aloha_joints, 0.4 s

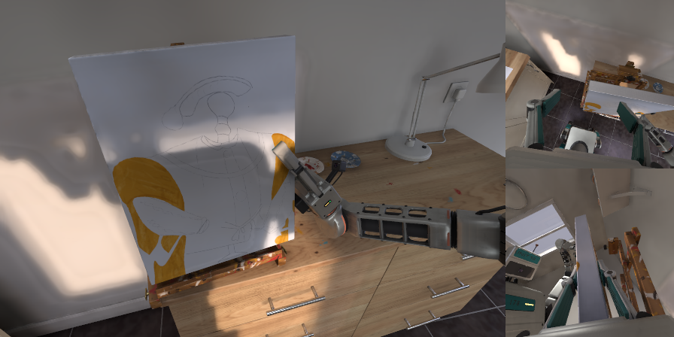R joints 51 46 -82 89 -109 -98 83, 520 -177 330, 6 58 81, 97 14 -18, 36. L joints 149 21 -96 93 -104 117 -144, 467 95 588, 51 4 -86, 8 -100 0, 122. Torso joints 341. Camera 124 -23 602, 77 -21 -60, -26 -96 0
[2.600, 0.371, -1.675, 1.625, -1.816, 2.051, -2.521, 0.85, 0.895, 0.809, -1.433, 1.548, -1.896, -1.711, 1.456, 0.25, 0.341]

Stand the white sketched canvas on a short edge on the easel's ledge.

[2.601, 0.372, -1.674, 1.626, -1.815, 2.051, -2.519, 0.85, 0.846, 0.730, -1.417, 1.425, -1.859, -1.770, 1.521, 0.18, 0.341]
